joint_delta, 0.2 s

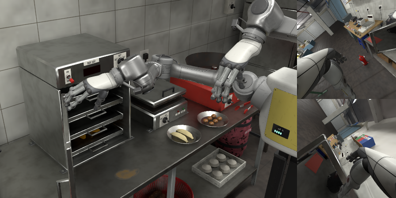R joints 45 86 -31 112 37 -69 44, 683 -540 1246, 36 -41 -84, 91 -5 41, 104, tips 9 -10 133, 25 112 135, 7 113 135, -11 113 131. L joints 130 38 -68 108 99 -98 99, 479 -97 1404, 0 0 -100, -100 0 0, 104, tips 9 10 133, 25 -112 135, 7 -113 135, -11 -113 131. Torso joints 757. Camera 1238 331 1787, -64 -63 -45, -71 70 2

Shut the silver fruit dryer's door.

R590432481395525490486500t500500500i500500500m500500500r500500500 L501499501498501499499500 T499
